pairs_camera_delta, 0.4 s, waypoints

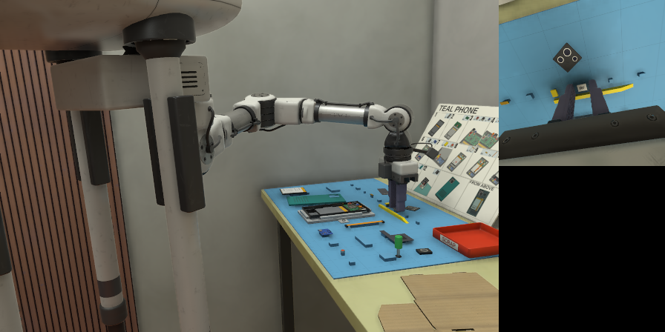R 381 101 1014, 6 98 21, 16 20 -97, 24. Base. Camera 346, -6 -98 -20

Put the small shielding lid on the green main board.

position x=+0 y=+0 z=+0 rotation rx=-0.2 ry=+0.0 rz=-0.1 grip=-14 | base forward=+0 left=+0 turn_left=+0.0
